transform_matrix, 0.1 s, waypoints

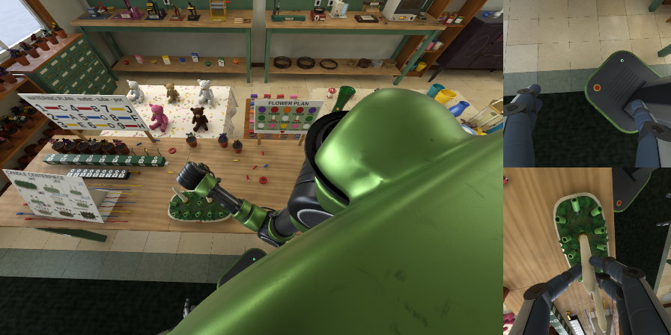R 494 -112 1097, 6 16 -99, -65 75 8, 4, tips 0 -13 144, 12 11 147, -12 4 146. L 160 233 705, 30 -34 -89, -78 -62 -3, 126, tips 0 75 145, 12 -74 147, -12 -74 147. Base. Head -42 57. Camera 99 -61 1811, 40 -35 -85, -67 -75 0
right matrix: -0.756 -0.652 0.057 0.494 -0.639 0.754 0.155 -0.112 -0.145 0.081 -0.986 1.097; gripper: 0.004; thumb: 0.000 -0.013 0.144; index: 0.012 0.011 0.147; middle: -0.012 0.004 0.146
left matrix: 0.541 -0.785 0.302 0.160 -0.706 -0.619 -0.343 0.233 0.457 -0.027 -0.889 0.705; gripper: 0.126; thumb: 0.000 0.075 0.145; index: 0.012 -0.074 0.147; middle: -0.012 -0.074 0.147
base: 0.000 0.000 0.000
head: -0.729 1.000

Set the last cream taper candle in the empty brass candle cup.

right matrix: -0.757 -0.652 0.048 0.493 -0.640 0.754 0.145 -0.112 -0.131 0.079 -0.988 1.090; gripper: 0.000; thumb: 0.000 -0.007 0.142; index: 0.012 -0.003 0.141; middle: -0.012 0.005 0.146
left matrix: 0.538 -0.787 0.302 0.160 -0.708 -0.616 -0.345 0.233 0.458 -0.028 -0.889 0.704
head: -0.722 1.000
